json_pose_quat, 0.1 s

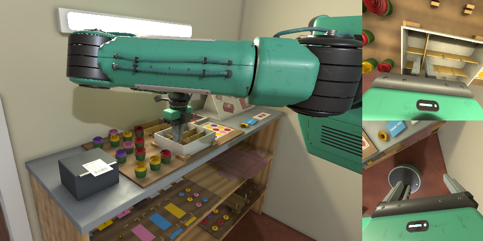R 412 -406 1074, 0 0 -100, 0 -100 0, 110. L 527 213 846, -1 0 -100, 23 -97 0, 13. Base. Camera -106 654 1195, 77 -55 -33, -57 -82 4
{"right": {"position": [0.412, -0.406, 1.074], "rotation": [0.001, -1.000, 0.000, 0.001], "gripper": 0.110}, "left": {"position": [0.527, 0.213, 0.846], "rotation": [0.002, 0.993, 0.117, -0.004], "gripper": 0.013}, "base": [0.000, 0.000, 0.000]}

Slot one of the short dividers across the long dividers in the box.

{"left": {"position": [0.528, 0.213, 0.845], "rotation": [0.001, 0.993, 0.117, -0.002], "gripper": 0.014}}
